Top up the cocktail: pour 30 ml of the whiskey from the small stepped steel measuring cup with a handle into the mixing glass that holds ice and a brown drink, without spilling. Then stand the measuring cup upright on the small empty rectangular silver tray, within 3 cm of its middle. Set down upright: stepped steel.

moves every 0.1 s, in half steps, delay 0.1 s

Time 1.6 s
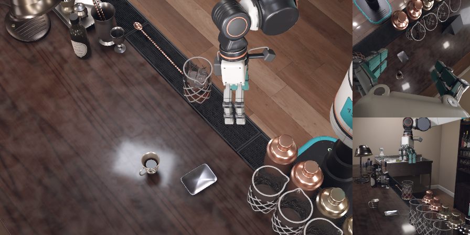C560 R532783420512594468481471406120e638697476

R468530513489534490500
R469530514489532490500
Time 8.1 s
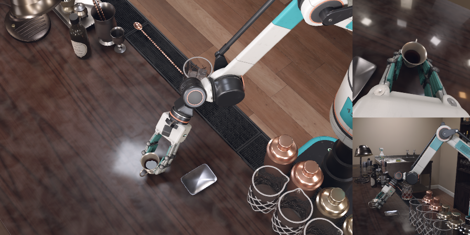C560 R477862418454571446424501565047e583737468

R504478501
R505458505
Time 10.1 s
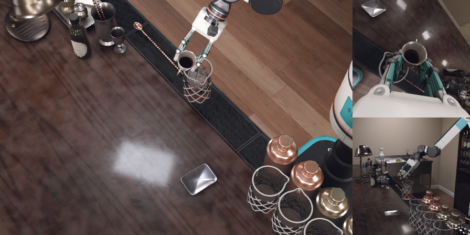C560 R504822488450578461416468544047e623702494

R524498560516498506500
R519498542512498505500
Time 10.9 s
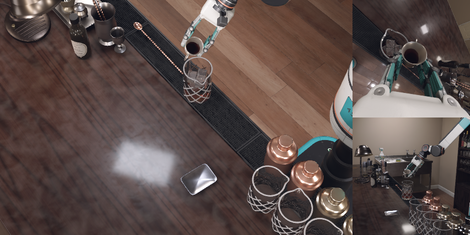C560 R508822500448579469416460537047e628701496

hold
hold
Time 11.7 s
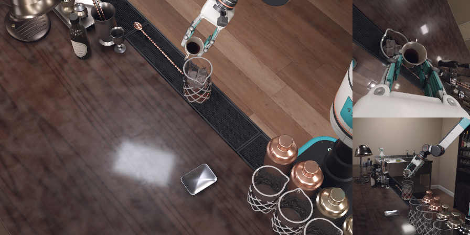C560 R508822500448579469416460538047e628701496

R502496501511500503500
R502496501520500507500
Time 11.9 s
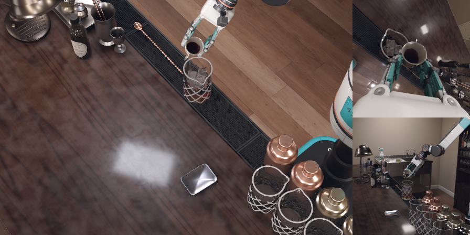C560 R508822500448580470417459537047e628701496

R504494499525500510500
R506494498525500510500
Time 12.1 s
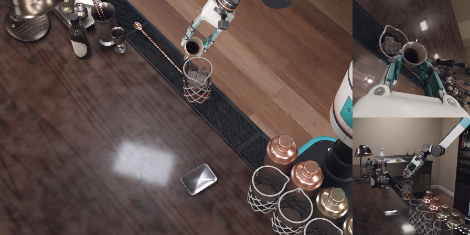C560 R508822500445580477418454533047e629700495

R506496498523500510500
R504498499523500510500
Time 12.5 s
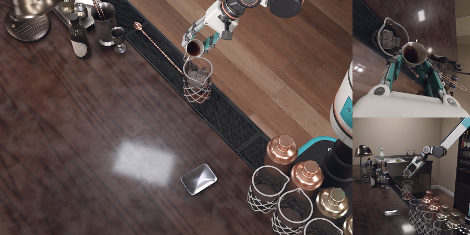C560 R508822500439579491422442523047e632699491

R503504497516500506500
R503502497514500507500
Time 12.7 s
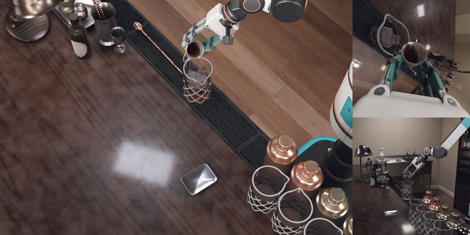C560 R508823500437578497424439520047e632698490

R506500498514500507500
R505498497516500506500
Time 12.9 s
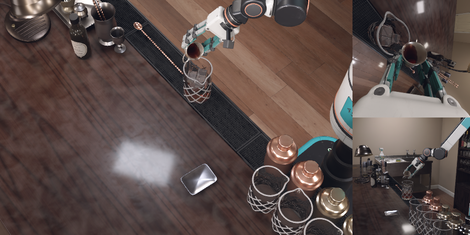C560 R508824500435576501425436516047e632699490

R505494497516500506500
R505494497516500504500
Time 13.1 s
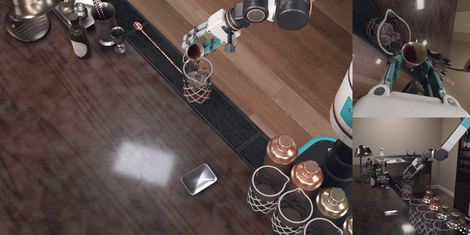C560 R508824500433574506426433512047e632699489

R505494497516500506500
R503494497516500506500
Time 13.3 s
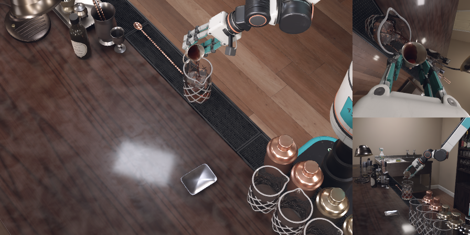C560 R508823499432573510428431508047e632698488

R505494497514500507500
R505492497514500507500
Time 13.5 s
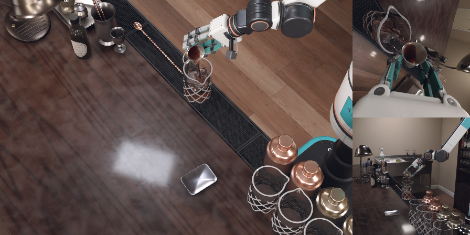C560 R508823499430570515429429504047e632699487

R505492497514500505500
R503494497512500505500
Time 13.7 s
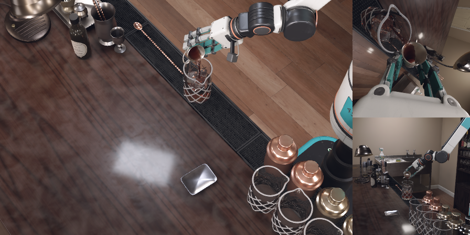C560 R509823499429568518431428500047e631699486

R503496497507500504500
R504496499505500503500
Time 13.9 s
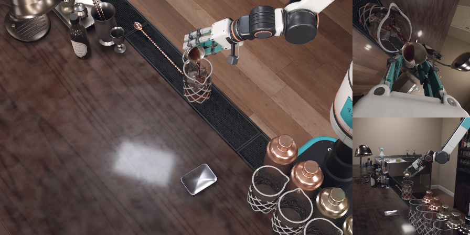C560 R509822498428566521432426497047e631699485

hold
hold
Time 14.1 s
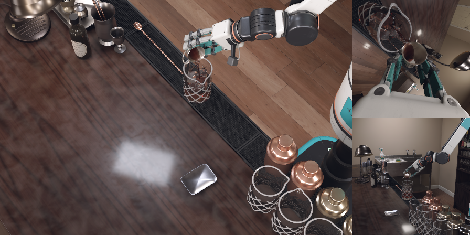C560 R509822498427565522433426496047e630699485

hold
hold
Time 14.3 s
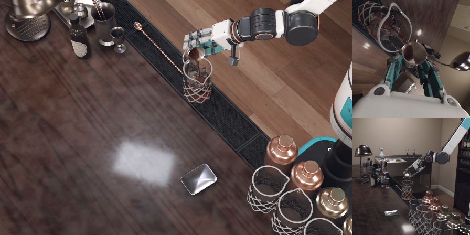C560 R509822498427565522433426496047e630699485

hold
hold
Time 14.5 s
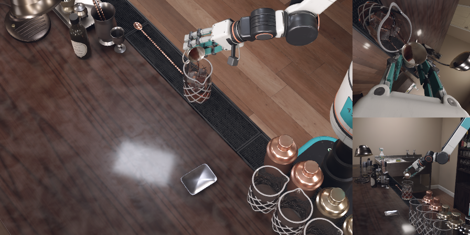C560 R509822498427565522433426496047e630699485

hold
hold
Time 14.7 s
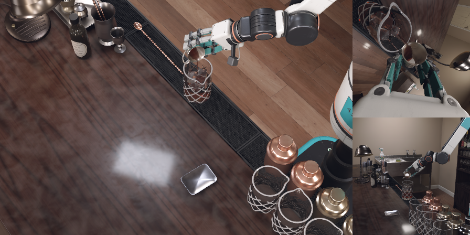C560 R509822498427565522433426496047e630699485

hold
hold
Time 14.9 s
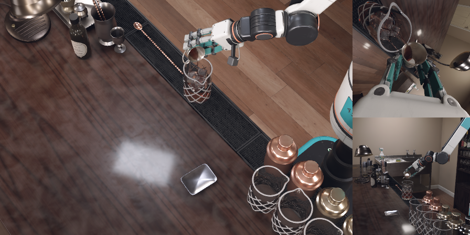C560 R509822498427565522433426496047e630699485

hold
hold
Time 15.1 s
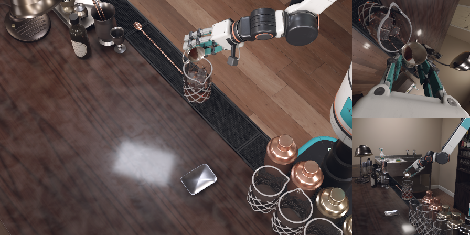C560 R509822498427565522433426496047e630699485

hold
hold
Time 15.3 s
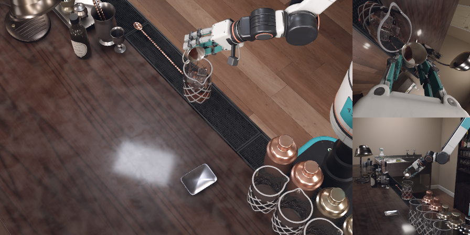C560 R509822498427565522433426496047e630699485

hold
hold
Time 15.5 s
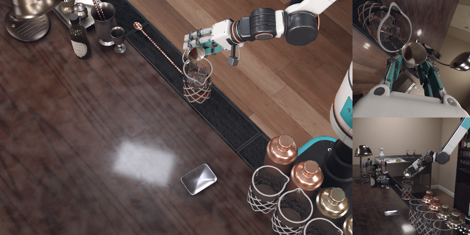C560 R509822498427565522433426496047e630699485

hold
hold
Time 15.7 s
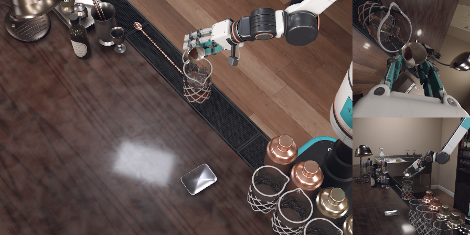C560 R509822498427565522433426496047e630699485

hold
hold
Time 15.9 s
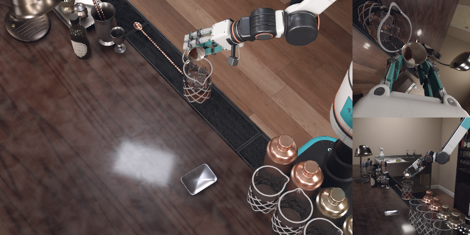C560 R509822498427565522433426496047e630699485

hold
hold
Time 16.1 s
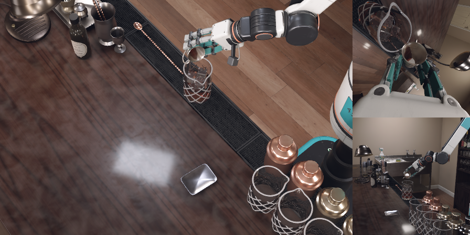C560 R509822498427565522433426496047e630699485

hold
R503500503488502495500
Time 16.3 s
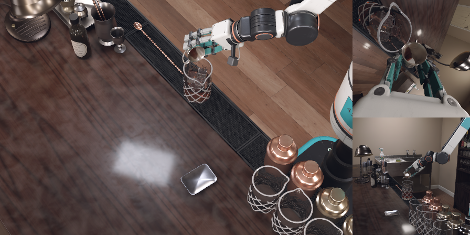C560 R509822498427565522433426496047e630699485

R503502505475504490500
R502502508468502488500
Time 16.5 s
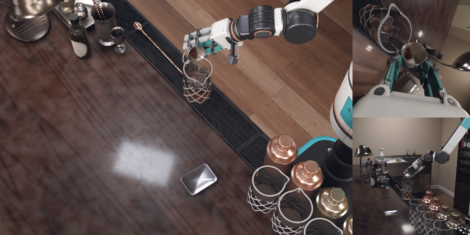C560 R509823499429568519431428501047e631699486

R502502501465500486500
R503500472465498486500
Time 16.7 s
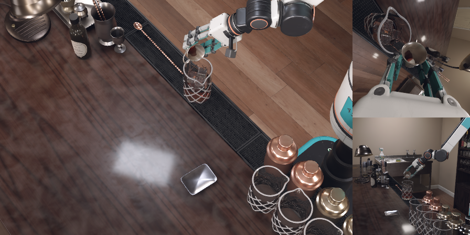C560 R509823499433574510427432511047e632698487

R503496439465498486500
R504496420465498486500
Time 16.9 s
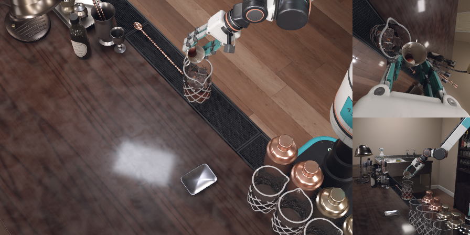C560 R509824495437578500424438519047e632698488

R506498414465496486500
R506498412465492486500
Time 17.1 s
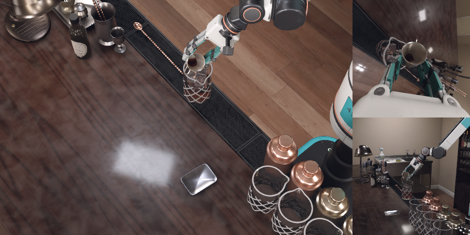C560 R509824486442580489420446526047e632698488

R505500410465490486500
R505504408465490486500
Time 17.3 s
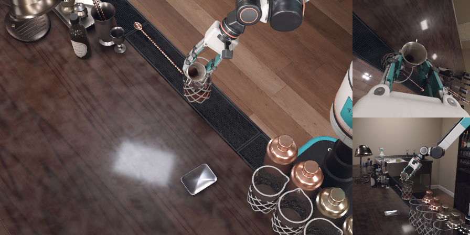C560 R509824476446581477417454530047e631699487

R506508403465490486500
R506512397467490484500
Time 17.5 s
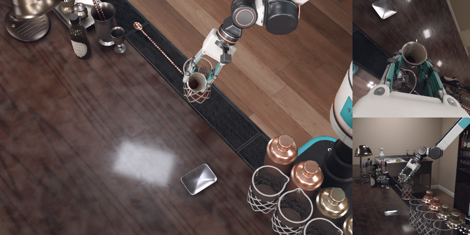C560 R509825466452580465413462532047e628700486

R505514395467490484500
R507520393469488483500
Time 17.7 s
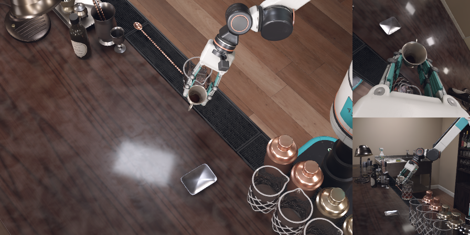C560 R510826455458578453410472533047e624702485

R507528395471488485500
R508536397473488484500
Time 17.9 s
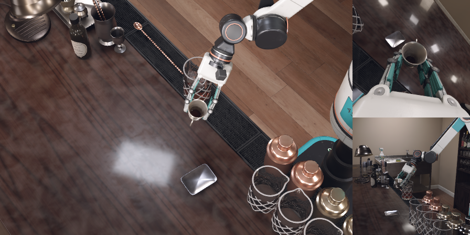C560 R510829443465574443407481532047e618705484

R507542401478488485500
R506550412482490488500
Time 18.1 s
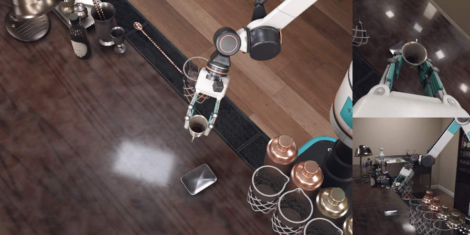C560 R510834432472570435405489530047e611709481

R506554422485490491500
R507558438490490494500
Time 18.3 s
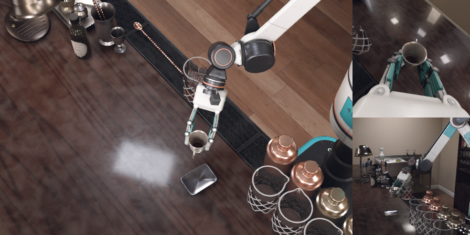C560 R510840422477567430404495527047e604714478

R506560453495492495500
R505558465
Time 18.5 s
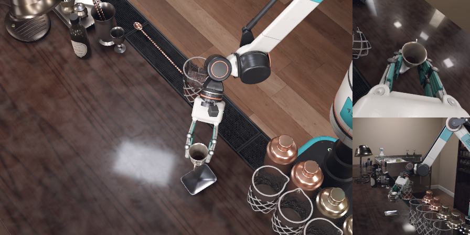C560 R511846416481565426403498523047e597720475

R504552476
R503544487
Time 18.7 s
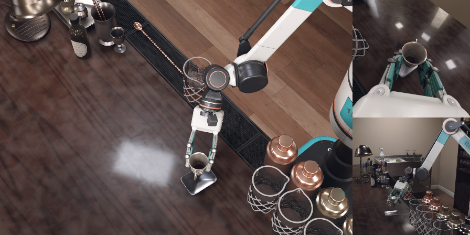C560 R511853413482565426403499523047e592725473

R504538493
R503530497
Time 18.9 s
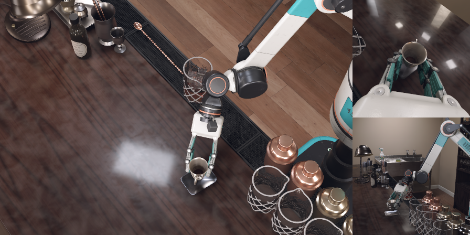C560 R511858411482565426403499523047e589729471

R504520499
R502508501
